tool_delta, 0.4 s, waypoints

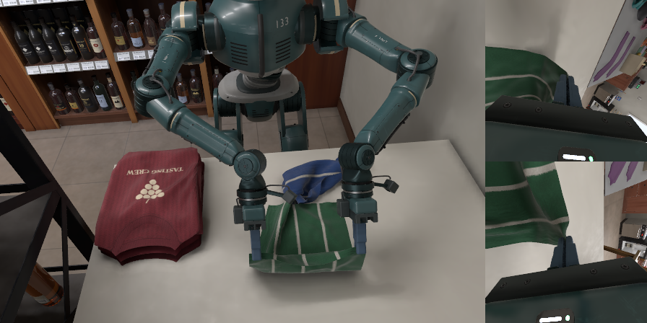R -14 750 402, 2 76 -65, 4 -65 -76, 3. L 222 749 410, 3 76 -65, 4 -65 -76, 2. Base. Camera 1678, -4 73 68, 100 6 0

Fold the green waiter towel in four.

R503477455512499500497 L501477455511500500498 B500500500
